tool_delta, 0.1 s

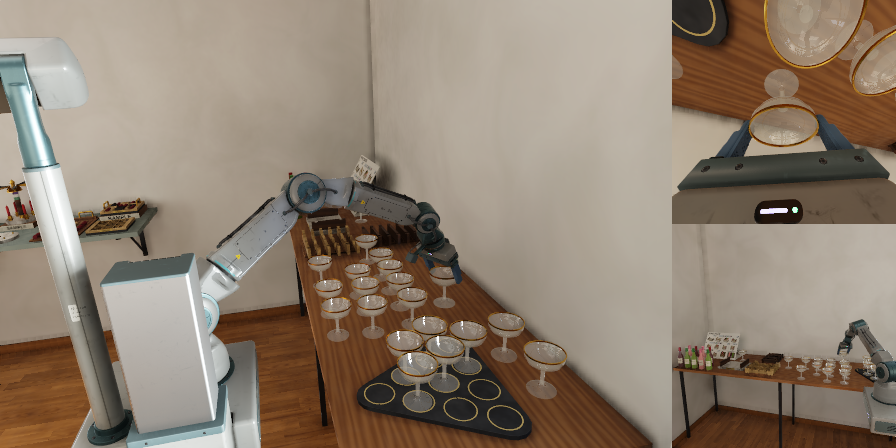R 293 582 1218, 33 91 27, -62 -1 79, 88. Base. Camera 729, -2 31 95, 100 6 0

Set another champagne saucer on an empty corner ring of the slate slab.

R531463474495500489492 B500500500
